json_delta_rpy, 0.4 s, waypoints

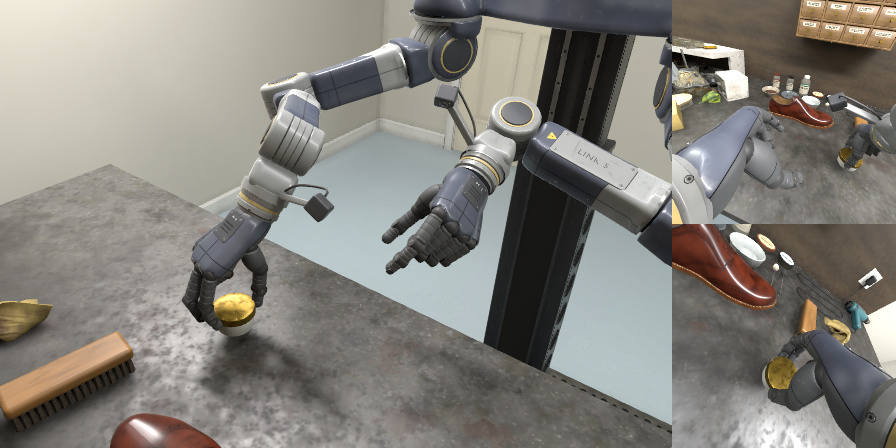R 652 -194 51, 0 0 -100, 97 -26 0, 49, tips 16 14 124, 24 77 125, 5 79 125, -9 40 58, -21 40 53. L 523 -29 149, 53 -52 -67, -79 -59 -18, 49, tips 15 -3 124, 15 -90 125, 6 -43 75, -10 -40 66, -22 -39 60. Camera 991 253 525, -66 -53 -53, -62 78 0

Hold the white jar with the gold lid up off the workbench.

{"right": {"position": {"x": -57.9, "y": 28.8, "z": 61.9}, "rotation": {"roll": 0.2, "pitch": -0.1, "yaw": -12.8}, "grip": 0.36, "thumb": {"thumb_x": 5.3, "thumb_y": 50.5, "thumb_z": -19.4}, "index": {"index_x": -2.8, "index_y": -28.4, "index_z": -8.0}, "middle": {"middle_x": 0.0, "middle_y": -26.0, "middle_z": -8.0}, "ring": {"ring_x": -1.0, "ring_y": 1.5, "ring_z": -2.0}, "little": {"little_x": 0.2, "little_y": 0.6, "little_z": -0.9}}, "left": {"position": {"x": -38.6, "y": -45.5, "z": -31.1}, "rotation": {"roll": -21.9, "pitch": -8.9, "yaw": 16.4}, "grip": 0.50, "thumb": {"thumb_x": -0.1, "thumb_y": -0.4, "thumb_z": 0.0}, "index": {"index_x": 0.0, "index_y": 0.3, "index_z": 0.0}, "middle": {"middle_x": 0.0, "middle_y": 0.0, "middle_z": 0.1}, "ring": {"ring_x": 0.0, "ring_y": 0.0, "ring_z": -0.2}, "little": {"little_x": 0.2, "little_y": 0.0, "little_z": 0.1}}}
